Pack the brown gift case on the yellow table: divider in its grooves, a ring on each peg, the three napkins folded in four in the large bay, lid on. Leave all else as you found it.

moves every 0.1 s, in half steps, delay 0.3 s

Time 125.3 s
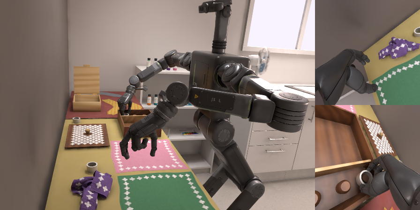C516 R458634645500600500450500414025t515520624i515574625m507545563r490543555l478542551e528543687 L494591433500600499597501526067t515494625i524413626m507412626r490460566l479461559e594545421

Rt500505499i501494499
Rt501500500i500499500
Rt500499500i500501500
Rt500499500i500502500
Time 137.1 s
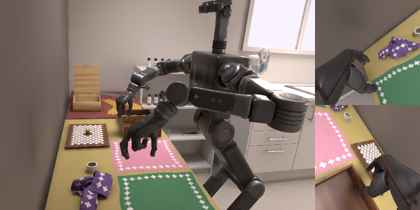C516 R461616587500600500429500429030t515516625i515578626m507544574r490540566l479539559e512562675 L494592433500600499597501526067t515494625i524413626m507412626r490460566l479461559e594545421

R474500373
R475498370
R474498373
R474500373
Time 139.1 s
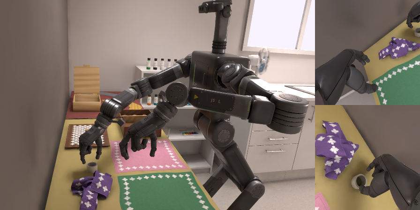C516 R441631489500600500429500429030t515516625i515578626m507544574r490540566l479539559e485572581 L493592433500600499597501526067t515494625i524413626m507412626r490460566l479461559e594546421

hold
hold
R501496506
hold
hold
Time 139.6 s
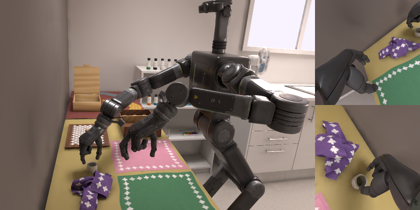C516 R441631489500600500429500429030t515516625i515578626m507544574r490540566l479539559e485572581 L493592433500600499597500526067t515494625i524413626m507412626r490460566l479461559e594546421

hold
R505510504t500497500i500502500e499498498
R506524506t500496500i500504500e499496498
R504532507t500496500e501500495
R502528503
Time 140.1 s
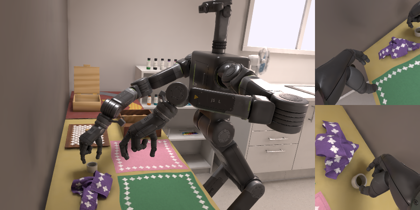C516 R441631490500600500429500429030t515516625i515578626m507544574r490540566l479539559e485572581 L493592433500600499597500526067t515494625i524413626m507412626r490460566l479461559e594546421

R503518501
hold
hold
R502498503
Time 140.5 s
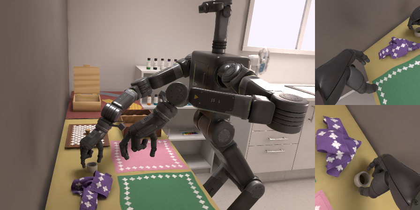C516 R442637490500600500429500429036t515512625i515582626m507544574r490540566l479539559e486573581 L493592433500600499597500526067t515494625i524413626m507412626r490460566l479461559e594546421

hold
Rt500506500i500494500
Rt500512500i500489500
Rt500504500i500495500
Rt501506499i501495499m500500499r500500499l500500499
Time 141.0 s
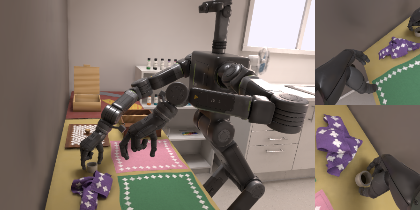C516 R442637490500600500429500429034t515513625i515581626m507544574r490540566l479539559e486573581 L493592433500600499597500526067t515494625i524413626m507412626r490460566l479461559e594546421

Rt501509498i501491498m500500497r500500497l500500498
Rt501512498i501489498l501500497
Rm500500497r500500497
Rt501512498i502489498m500500497r500500497l501501497
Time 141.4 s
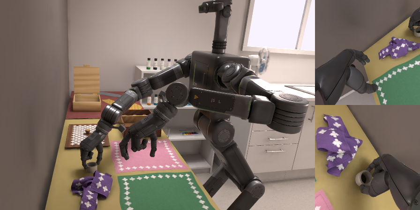C516 R442637490500600500429500429025t515519624i515574625m507544573r490540565l479539559e486573581 L493592433500600499597500526067t515494625i524413626m507412626r490460566l479461559e594546421

R501478502m500500497r500500497
R501442502i501489498m500500497r500500497l500500498
R502410508m500500497r500500497l500500498
R506396522
R516412549500498500500m500500497r500501498l500501498
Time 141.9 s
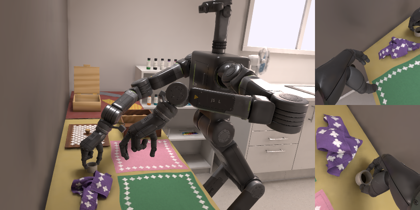C516 R442635490500600500429500429024t515520624i516574625m507544569r490540561l479540555e485571582 L493592433500600499597500526067t515494625i524413626m507412626r490460566l479461559e594546421

R525442583500496500500e469480594
R531474612500496500500e477492620
R536492628502494499500m500501498r499501499l500501499
R539496636501494497500 L501496502500500500500
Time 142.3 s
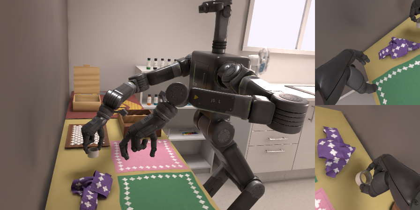C516 R444618496499600500430499429024t515520624i515574625m507544565r490540558l479540552e479566594 L493592433500600499597500526067t515494625i524413626m507412626r490460566l479461559e594546421

R541500637501494497500
R541500637499494498500r500502499
R540500635502492499500e531490631
R540502635502492499500e541482632
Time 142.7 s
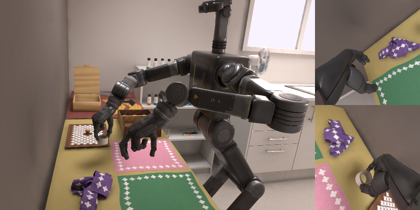C516 R450616520499600500432500427024t515520624i515574625m507545563r490541557l478541551e478566621 L493592433500600500597500526067t515494625i524413626m507412626r490460566l479461559e594545421

R540502635502494499500e550474629
R541502637501494497500
R540500638501494497500
R539500633499494498500
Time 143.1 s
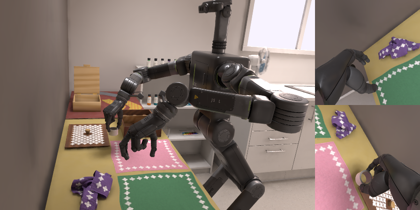C516 R458616546499600500436499424024t515520624i515574625m507545563r490543556l478541551e486563647 L493592433500600500597500526067t515494625i524413626m507412626r490460566l479461559e594545421

R539500636500494500500
R539498633500494500500
R537500634502492499500
R539500633
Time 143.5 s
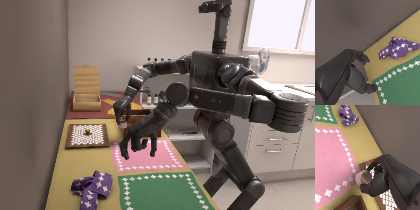C516 R465616572500600500438499421024t515520624i515574625m507545563r490543556l478541551e502556670 L493592433500600500597500526067t515494625i524413626m507412626r490460566l479461559e594545421

R537500634501494497500
R539500633499494498500
R536500632500492500500
R536500632e610438522
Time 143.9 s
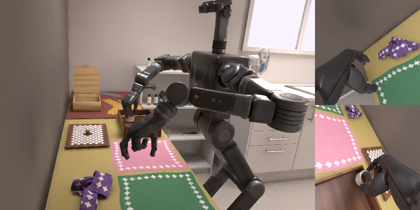C516 R473616598499600500442500419024t515520624i515574625m507545563r490543556l478541551e525543686 L494592433500600500597500526067t515494625i524413626m507412626r490460566l479461559e594545421

R536498632502494499500e601450511
R536498632502492499500e594468504
R535500631500492500500
R533504616500494500500
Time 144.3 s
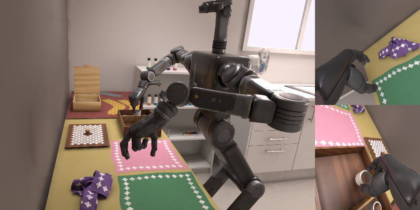C516 R480616624499600500445500417024t515520624i515574625m507545563r490543556l478541551e546531691 L494591433500600500597500526067t515494625i524413626m507412626r490460566l479461559e594545421

R525510588499494498500
R513512553
R505508523
hold
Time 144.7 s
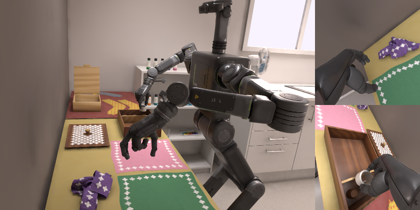C516 R487616649499600500448499414024t515520624i515574625m507545563r490543556l478541551e561528691 L494591433500600499597501526067t515494625i524413626m507412626r490460566l479461559e594546421

hold
hold
hold
hold
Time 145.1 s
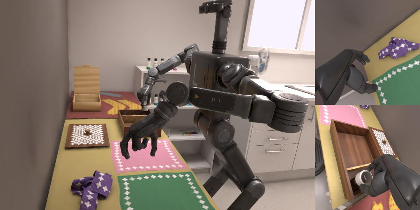C516 R489618653500600500450500414024t515520624i515574625m507545563r490543556l478541551e561529691 L494591433500600499597500526067t515494625i524413626m507412626r490460566l479461559e594546421

R496500498
R493502497
hold
hold
R499498498
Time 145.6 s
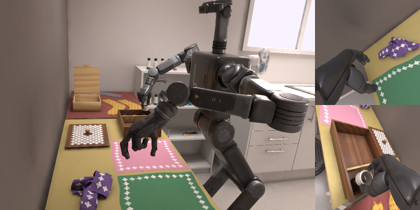C516 R489618653500600500450500414024t515520624i515574625m507545563r490543556l478541551e561529691 L494591433500600499597501526067t515494625i524413626m507412626r490460566l479461559e594546421

hold
R499500498
R500518500
R499542503501500502500
R499556503
R498558501
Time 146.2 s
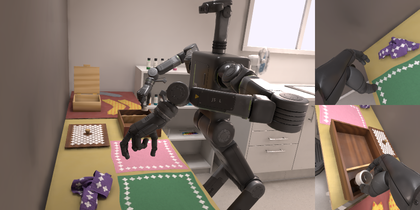C516 R488618653500600500450500414024t515520624i515574625m507545563r490543556l478541551e560529691 L494591433500600499597501526067t515494625i524413626m507412626r490460566l479461559e594546421

R497554499
R499550498
R499534498
hold
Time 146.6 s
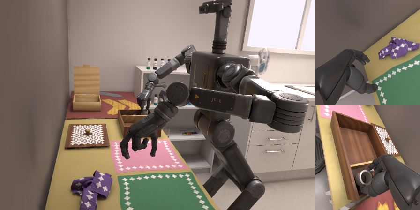C516 R489629653499600500450500414024t515520624i515574625m507545563r490543556l478541551e555533691 L494591433500600499597501526067t515494625i524413626m507412626r490460566l479461559e594546421

hold
hold
hold
hold
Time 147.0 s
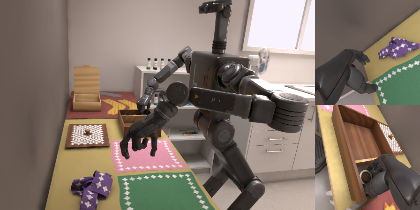C516 R489635653499600500450500414024t515520624i515574625m507545563r490543556l478541551e553535691 L494591433500600499597501526067t515494625i524413626m507412626r490460566l479461559e594546421

Rt500510499i501490499
Rt500504500i500496500
Rt500499500i500501500
hold
Rt500498500i500501500
Rt500498500i500502500
hold
Ri500501500
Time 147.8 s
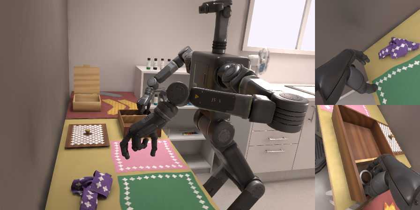C516 R489635653499600500450500414027t515518624i515576625m507545563r490543556l478541551e553535691 L494591433500600499597501526067t515494625i524413626m507412626r490460566l479461559e594546421

R497496499t500498500
R497472499i500499500
R497440499
R500410500
R499398498m500499502r500499502l500499501
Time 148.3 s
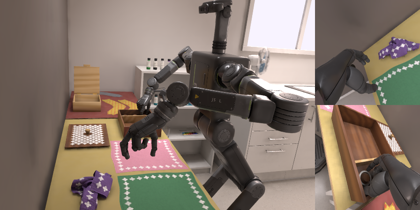C516 R489634653499600500450500414029t515517625i515577625m507545563r490543556l478541551e553534691 L494591433500600499597501526067t515494625i524413626m507412626r490460566l479461559e594546421

R499424498i500501500m500499506r500497503l500499503
R499462498r500498506l500499503
Rm500500506r500500504l501499505
Rm500500506r500500503
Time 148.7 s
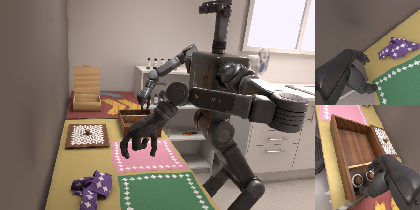C516 R489617653499600500450500414030t515516625i515577625m507544564r490542557l478541552e562528690 L494591433500600499597501526067t515494625i524413626m507412626r490460566l479461559e594546421

Rr500500502l500500503
Ri500501500
Rt500495501i501507501m499500509
Rt500485501i504515501m498509530r500500501
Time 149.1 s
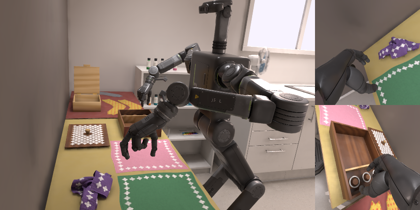C516 R489615653499600500450500414030t515516625i515578625m507544572r490541562l479540557e563528690 L494591433500600499597500526067t515494625i524413626m507412626r490460566l479461559e594546421

Rt500478499i507522499m499537546r500500502l501500501
Rt501479498i506519498m500559539
Rt501486497i505512498m502544519r500500502
Rm501524502l500499501
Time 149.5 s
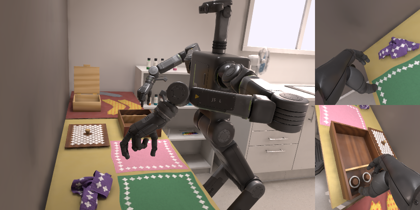C516 R489615653499600500450500414048t514506626i517589627m505547596r490541564l478540558e563528690 L494591433500600499597501526067t515494625i524413626m507412626r490460566l479461559e594546421

Rm501511499
hold
Rt500499500
hold
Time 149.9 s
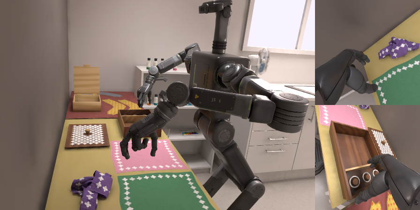C516 R489615653499600500450500414096t516488623i523606624m506601625r490541566l479539559e563528690 L494591433500600499597501526067t515494625i524413626m507412626r490460566l479461559e594546421

hold
hold
R480500468500508500500t500503501i500494501m500497500 L485508518t500499500i500501500m500503500
R465500435499516498500t500508501i500488501m500491500 L472516538t500493500i500507500m500508500
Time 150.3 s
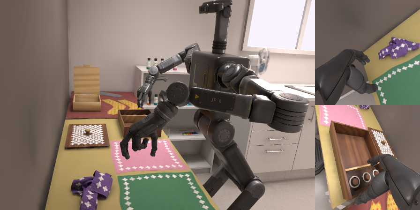C516 R489615653499600500450500414096t515487623i524606624m507606625r490541566l479539560e563528690 L494591433500600499597501526067t515494625i524413626m507412626r490460566l479461559e594546421

R450500406499520498500t500511501i500486500m500487500 L461524555t500490500i500511500m500512500
R447500401502522499500t500511500i500488500m500487500 L459524556t500490500i500511500m500505500
R448500396500524500500t499512500i500488500m500488500 L460524557500502500500t500497500i500505500m500506500
R451498396498524501500t499513500i500487500m500488500 L461522559t500497500i500503500
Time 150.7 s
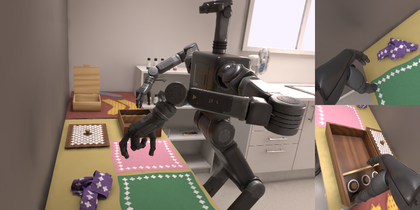C516 R485615646500600500444500417090t516493624i524596625m507600625r490541566l479539560e555527691 L491593438500600500597501526058t515490625i524417626m507418626r490460566l479461559e588552421

R450498399498524501500t500514500i500488500m500488500 L460524562t500501500m500501500
R444498393500526500500t500512500i500495500m500489500 L456528569t500496499i500503499m500502499r500500499l500500499
R439500385500530500500t500504500i500497500m500495500 L451530572t500497500i500500499m500500499r500500501l500500501e424548530
R435498378501532502500t500503500m500496500 L448530576502502499500t500496499i500501499m500502499r499500500l501500500
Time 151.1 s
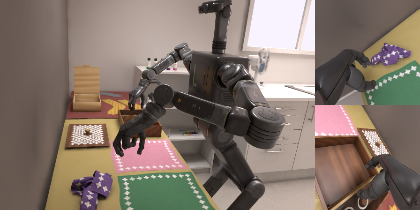C516 R475616626500600500432500426058t515509624i524579625m506584625r490541566l479539560e539533690 L483598449500600499597500525044t515484625i524425626m507425626r490460566l479461559e576563424

R437498377501530502500t500499500i501500500m500500501e376574440 L448530576t500499500i500499500m500500501r500500501l500500501
R438498379500530500500t500504500i500498500m500498500r500500499l500500499 L450532575m500500501
R438498376498530501500t500502500i500499500m500499500r500499500l501500500 L451530577
R441500377498530501500t500503500i500498500m500497499 L453530576
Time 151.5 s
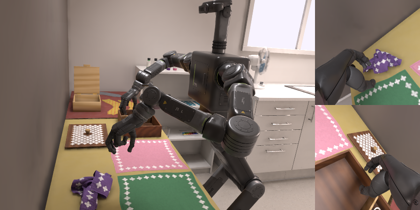C516 R464616603501600500420501440043t515517624i524575625m506575625r490541566l479539560e518548682 L473604464500600500597500524039t516480624i524427625m507426625r490460566l479461559e562572430

R441500377501530502500t500501500i500501500m499500500 L453530576500502500500
R442500378501528502500i500501500m500501500 L455528572
R444498382500528500500m500501500e422534372 L458524566
R452498398500524500500 L466520556
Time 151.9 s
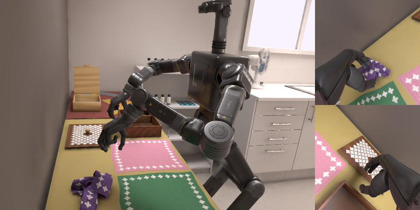C516 R452616579501600500410501457039t515519624i524573625m506573625r490540566l479539560e496561662 L464610479501600500597499524040t515480624i524426625m507426626r490460566l478461560e548580440

R464498421500518500500r500501500 L476516545
R483498457499510503500 L488506526
L497500511
hold
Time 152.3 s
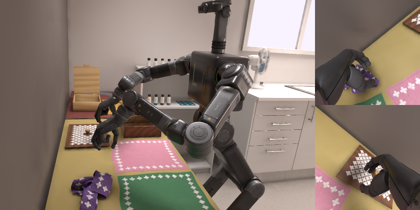C516 R441616558501600500403501474040t515519624i524574625m506574625r490540566l479539560e483566640 L455615491501600500597499523040t515480624i524426625m507426626r490460566l478461560e539584449

hold
hold
hold
hold
